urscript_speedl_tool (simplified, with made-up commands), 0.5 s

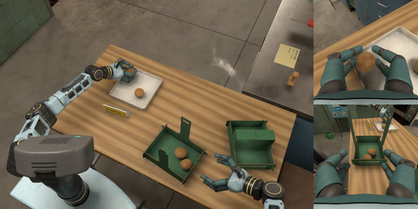R 170 989 342, -74 40 54, 59 0 81, 79, tips 18 -48 131, 19 48 131, -19 48 131, -19 -48 132. L -164 1111 904, 68 54 49, 50 15 -86, 19, tips 19 20 128, 19 -14 128, -19 -29 131, -19 28 131. Base. Camera 1159, -3 85 53, 100 3 0

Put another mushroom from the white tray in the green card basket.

right: speedl(in_tool([0.000, 0.000, 0.000, 0.00, 0.00, 0.00]), a=5)
right: rq_move(73)
right: set_thumb([0.000, 0.000, 0.000])
right: set_index([0.000, 0.000, 0.000])
right: set_middle([0.000, 0.000, 0.000])
right: set_ring([0.000, 0.000, 0.000])
left: speedl(in_tool([0.053, -0.008, -0.033, 0.00, 0.00, 0.00]), a=5)
left: rq_move(160)
left: set_thumb([0.000, 0.035, 0.012])
left: set_index([0.000, -0.060, 0.022])
left: set_middle([0.000, -0.058, 0.022])
left: set_ring([0.000, 0.059, 0.022])
set_base([0.000, 0.000, 0.000])
